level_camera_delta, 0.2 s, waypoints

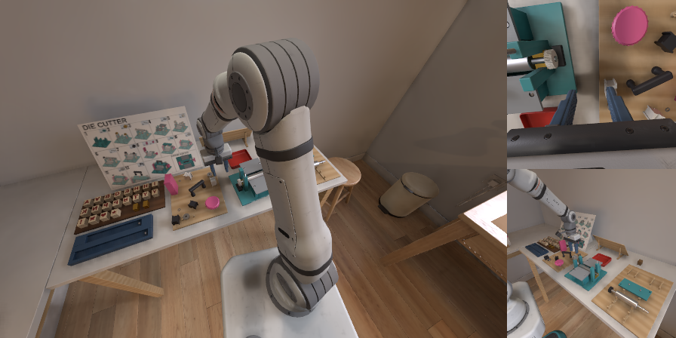R -142 547 471, 1 100 -1, -91 0 -41, 43. Base. Camera 657, 0 75 66, 100 0 0

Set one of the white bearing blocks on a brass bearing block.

R464523506500501501492 B500500500
